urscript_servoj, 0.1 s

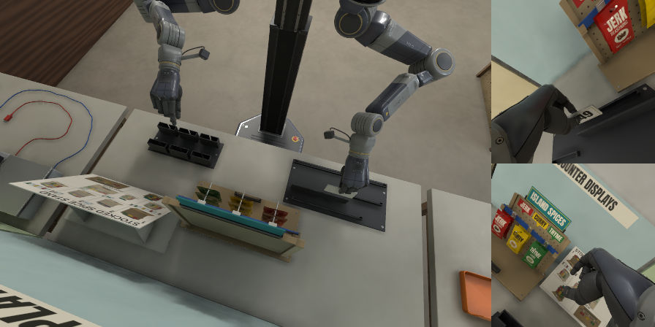R joints 80 76 -85 121 47 -46 37, 511 -237 297, 42 10 -90, 88 22 43, 15, tips 15 26 125, 15 67 125, 6 44 74, -10 40 66, -22 39 60. L joints 78 70 -106 104 29 -48 52, 513 339 122, 15 8 -99, -98 -9 -16, 0, tips 15 -40 124, 17 -54 125, 7 -44 63, -10 -41 57, -22 -41 51. Torso joints 594. Base. Camera 870 99 874, -42 -13 -90, -29 96 0
servoj([1.3882, 1.3322, -1.4886, 2.1110, 0.8268, -0.8066, 0.6414]) # right
rq_move(216) # right
set_thumb([0.015, 0.026, 0.125]) # right
set_index([0.015, 0.067, 0.125]) # right
set_middle([0.006, 0.044, 0.074]) # right
set_ring([-0.010, 0.040, 0.066]) # right
set_little([-0.022, 0.039, 0.060]) # right
servoj([1.3698, 1.2229, -1.8416, 1.8118, 0.5045, -0.8417, 0.9001]) # left
rq_move(255) # left
set_thumb([0.015, -0.040, 0.124]) # left
set_index([0.017, -0.054, 0.125]) # left
set_middle([0.007, -0.044, 0.063]) # left
set_ring([-0.010, -0.041, 0.057]) # left
set_little([-0.022, -0.041, 0.051]) # left
set_torso([0.594])
set_base([0.000, 0.000, 0.0000])

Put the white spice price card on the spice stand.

servoj([1.3891, 1.3322, -1.4888, 2.1115, 0.8270, -0.8060, 0.6409]) # right
set_thumb([0.015, 0.025, 0.124]) # right
set_little([-0.021, 0.039, 0.060]) # right
servoj([1.2219, 1.1610, -1.8082, 1.8258, 0.3937, -0.9888, 1.0025]) # left
set_thumb([0.016, -0.049, 0.121]) # left
set_index([0.018, -0.045, 0.122]) # left
set_middle([0.007, -0.045, 0.063]) # left
set_ring([-0.011, -0.042, 0.056]) # left
set_little([-0.021, -0.041, 0.051]) # left
set_base([0.000, 0.000, -0.0002])
